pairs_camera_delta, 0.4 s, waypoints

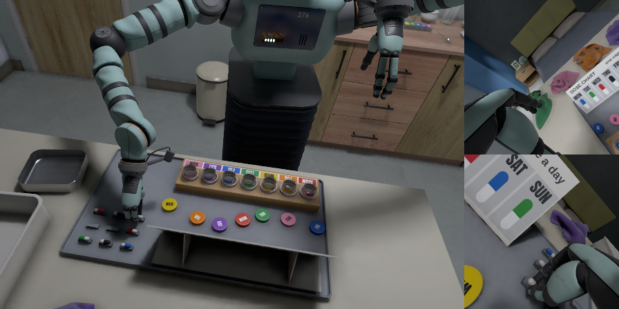R -233 150 814, -7 71 70, -12 69 -71, 0, tips 13 30 105, 13 49 106, 5 37 58. L 276 -150 652, -7 71 70, 0 -70 71, 81, tips 13 10 103, 18 -89 104, 3 -90 105. Base. Camera 721, 7 -71 -70

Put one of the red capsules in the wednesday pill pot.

R: position x=+23 y=-37 z=-28 thumb thumb_x=+0 thumb_y=+5 thumb_z=-1 index index_x=+0 index_y=-5 index_z=-1 middle middle_x=+0 middle_y=+0 middle_z=+0 | L: position x=+0 y=+0 z=+0 | base forward=+0 left=+0 turn_left=+0.0
